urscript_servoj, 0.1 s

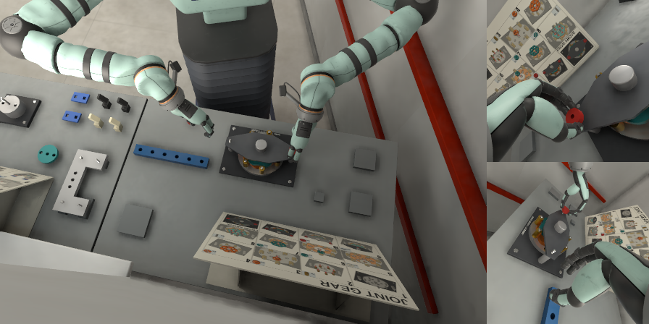R joints 77 69 -77 127 79 -55 49, 423 -114 121, 0 0 -100, 64 76 0, 36, tips 13 15 104, 20 64 106, 5 63 105. L joints 75 60 -77 112 67 -64 80, 511 130 86, 0 -4 -100, -94 34 -1, 20, tips 13 -23 104, 20 -55 105, 6 -55 104. Torso joints 269. Base. Camera 851 -31 924, -36 2 -93, 14 99 -3
servoj([1.3439, 1.2101, -1.3364, 2.2192, 1.3764, -0.9534, 0.8546]) # right
rq_move(142) # right
set_thumb([0.013, 0.015, 0.104]) # right
set_index([0.020, 0.064, 0.106]) # right
set_middle([0.005, 0.063, 0.105]) # right
servoj([1.3006, 1.0528, -1.3456, 1.9578, 1.1625, -1.1099, 1.3925]) # left
rq_move(192) # left
set_thumb([0.013, -0.023, 0.104]) # left
set_index([0.020, -0.055, 0.105]) # left
set_middle([0.006, -0.055, 0.104]) # left
set_torso([0.269])
set_base([0.000, 0.000, 0.0000])

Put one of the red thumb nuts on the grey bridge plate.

set_thumb([0.013, 0.015, 0.105]) # right
set_index([0.020, 0.063, 0.106]) # right
servoj([1.2950, 1.0510, -1.3463, 1.9562, 1.1553, -1.1070, 1.3928]) # left
rq_move(238) # left
set_thumb([0.014, -0.034, 0.101]) # left
set_index([0.019, -0.050, 0.103]) # left
set_middle([0.005, -0.051, 0.103]) # left
set_base([0.000, 0.000, -0.0002])
